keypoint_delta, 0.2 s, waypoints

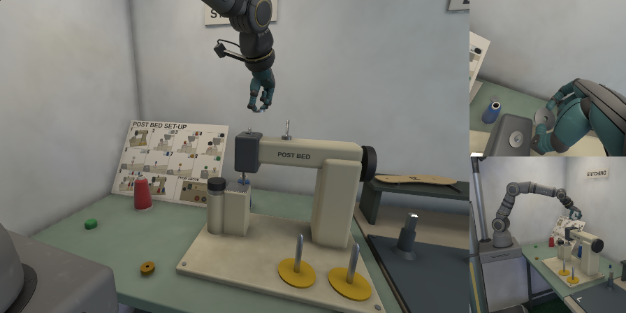R 62 34 556, -11 99 10, 64 0 77, 16, tips 13 18 91, 15 55 92, 5 38 53. Base. Camera 367, 1 27 96, 100 -2 0

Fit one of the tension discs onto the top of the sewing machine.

R552498472504500505499500498t499500498i501495498m500500501 B500500500
